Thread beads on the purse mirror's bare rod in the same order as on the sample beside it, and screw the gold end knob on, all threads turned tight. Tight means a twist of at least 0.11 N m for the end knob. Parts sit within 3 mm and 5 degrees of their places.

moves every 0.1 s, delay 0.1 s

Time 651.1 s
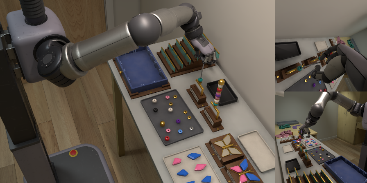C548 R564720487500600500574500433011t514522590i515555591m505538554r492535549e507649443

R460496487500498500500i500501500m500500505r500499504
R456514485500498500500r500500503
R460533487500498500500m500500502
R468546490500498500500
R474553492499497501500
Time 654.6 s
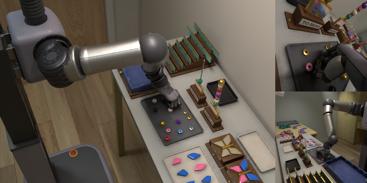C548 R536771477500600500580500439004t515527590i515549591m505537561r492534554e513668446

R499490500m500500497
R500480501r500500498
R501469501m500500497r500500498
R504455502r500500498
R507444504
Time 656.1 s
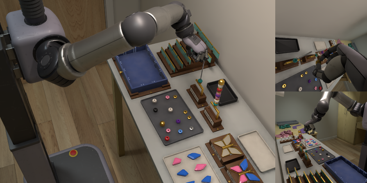C548 R560715486500600500580500439004t514527590i515549591m506538553r492536547e504644439

R517499507
hold
hold
hold
R499505500
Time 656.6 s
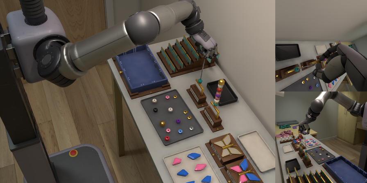C548 R564715487500600500580500439004t514527590i515549591m506538553r492536547e506646441

R499509500
R499511500
R499508500
R499507500
R498506500
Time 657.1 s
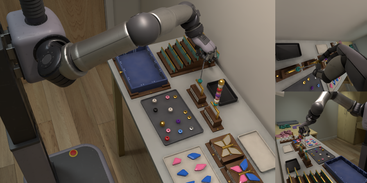C548 R564719487500600500580500439004t514527590i515549591m506538553r492536547e506648442

R498507500
R499507501
hold
hold
hold
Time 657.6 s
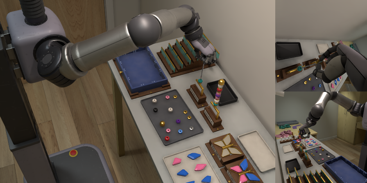C548 R564721487500600500580500439004t514527590i515549591m506538553r492536547e507649442

R498499500
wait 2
R499500500t501504499i501496499
R499501501t500501500i500499500
Rt500499500i500501500
Rt500498500i500503500
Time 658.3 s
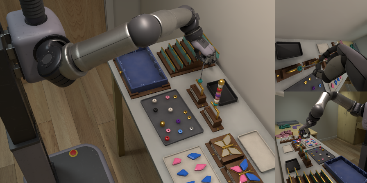C548 R564722487500600500580500439004t515526591i515549592m506538553r492536547e507649442

Rt500496500i500504500
R499498500t500494501i499507500m500499503r500499502
R499492500t500496500i499506500m500500505r500499504
R497484499m500500505r500498505
R486480493m500500505r500499505
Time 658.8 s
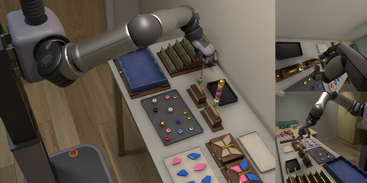C548 R564720487500600500580500439013t514521591i514557592m506537557r492534551e506648442

R473482485m500500504r500500504
R462496478m500499504r500500503
R458514475
R461533477
R467545481
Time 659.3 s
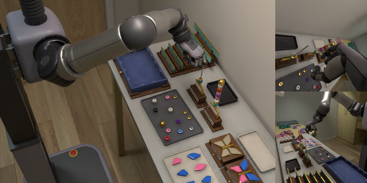C548 R551719479500600500580500440013t514521590i514557592m506536562r492534555e503643433

R472551484
R474554485
R476555486
R478555487
R482555490e515530509
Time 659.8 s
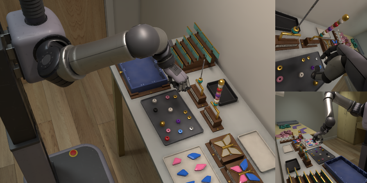C548 R540743472500600500580500439013t514521590i514557592m506536562r492534555e506648431

R487552493
R491543496
R495531499
R498517500
hold
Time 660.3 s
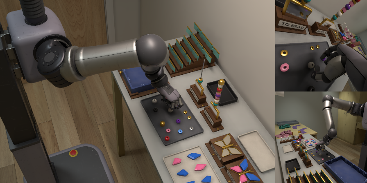C548 R535763469500600500580500439013t514521590i514557592m506536562r492534555e511660435

hold
R499499501
hold
R499500501
R499506501
R499513501
R499516501
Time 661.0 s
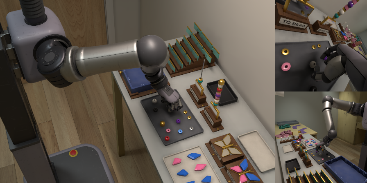C548 R535765469500600500580500439013t514521590i514557592m506536562r492534555e512663437

R499515501
R499511501
R499507500
R499504500
hold
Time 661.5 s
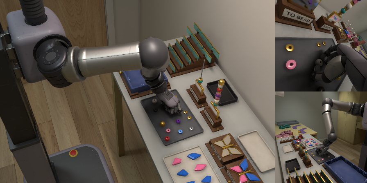C548 R535770469500600500580500440013t514521590i514557592m506536562r492534555e513667439

hold
Rt500504500i500496500
Rt500505500i500495500
Ri501495500
Ri501495500
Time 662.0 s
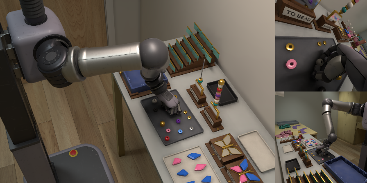C548 R535771469500600500580500439009t514524591i514554592m506536562r492534555e513667439

Rt500499500i500499500
Rt500500499i500498499m500500499
Rt500503498i500496497m500500498r500500498
Rt501505498i501494497m500500497
R499498501i501495498m500500497r500500497
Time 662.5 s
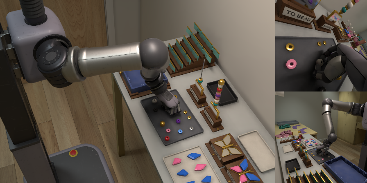C548 R535771469500600500580500439006t514525590i515551591m506536561r492534554e513667439

R499495501t501506498i501494498m500500497
R499490501m500500497r500500498
R500480501t501507498r500500498
R501468502m500500497r500500498
R504454504500501499500
